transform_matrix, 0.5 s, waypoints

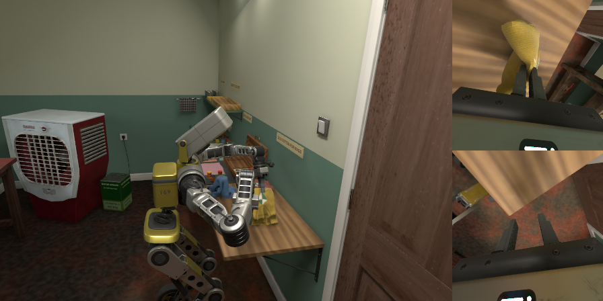R 268 -242 912, 1 0 -100, 94 -33 1, 38. L 433 16 923, 5 -40 -92, 11 -91 40, 7. Base. Camera -30 -1246 1570, 19 93 -31, 98 -19 3
right matrix: 0.331 0.944 0.007 0.268 0.944 -0.331 -0.004 -0.242 -0.001 0.008 -1.000 0.912; gripper: 0.038
left matrix: 0.992 0.113 0.053 0.433 0.124 -0.909 -0.397 0.016 0.003 0.400 -0.916 0.923; gripper: 0.007
base: 0.000 0.000 0.000

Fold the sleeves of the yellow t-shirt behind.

left matrix: 0.963 0.240 0.119 0.440 0.268 -0.874 -0.405 0.031 0.007 0.422 -0.906 0.938; gripper: 0.006
base: 0.000 0.000 0.001
